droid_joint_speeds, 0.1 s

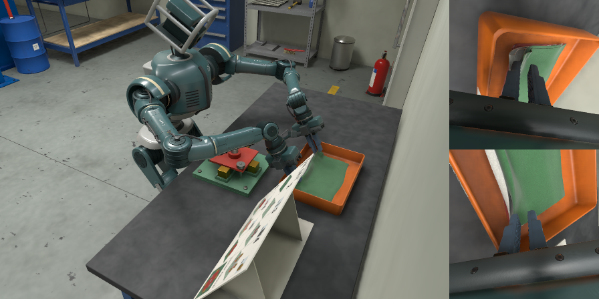R joints 86 33 -88 92 -120 67 -24, 605 -108 51, 55 12 -83, 84 -6 54, 13. L joints 84 32 -86 93 -122 70 -21, 602 104 49, 55 -10 -83, 83 9 55, 13. Torso joints 318. Base. Camera 885 -988 819, -44 68 -58, 84 54 -1

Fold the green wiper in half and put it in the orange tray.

[0.14, 0.10, 0.10, 0.22, 0.16, 0.21, 0.03, 0.88, 0.12, 0.09, 0.10, 0.22, 0.16, 0.19, 0.04, 0.89, 0.000, 0.000, 0.000, 0.00]
